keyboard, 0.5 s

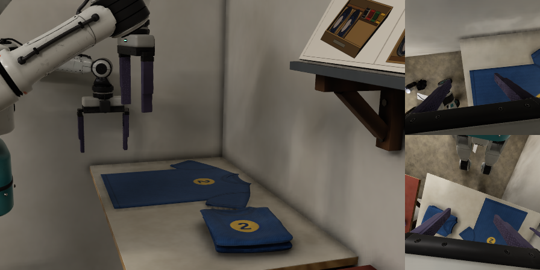R -161 187 1216, 0 100 0, -48 0 88, 128. L -317 392 1592, -1 100 0, 94 1 34, 128. Base. Camera 489, 0 21 98, 100 -2 0

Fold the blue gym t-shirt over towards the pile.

R> d3 s5 L> d39 r1 s17 e4 B 0 0 3.3
